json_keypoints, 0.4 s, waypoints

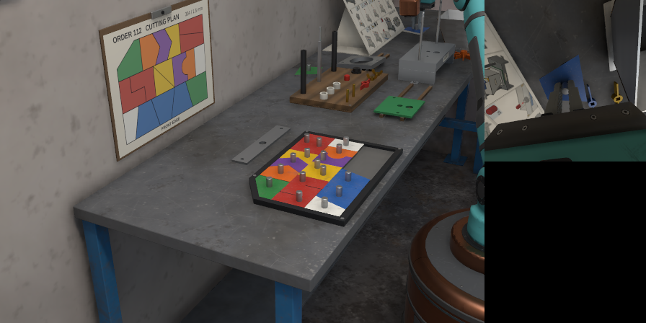R 413 -869 850, -1 0 -100, -97 26 1, 13. Base. Camera 188 1612 1465, 33 -84 -44, -94 -35 -4
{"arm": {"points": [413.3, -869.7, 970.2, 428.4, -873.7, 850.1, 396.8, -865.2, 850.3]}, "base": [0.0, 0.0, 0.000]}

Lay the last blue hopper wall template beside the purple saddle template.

{"arm": {"points": [425.7, -726.2, 1006.2, 435.6, -729.3, 886.3, 416.2, -724.2, 886.2]}, "base": [-0.1, 0.0, 0.000]}
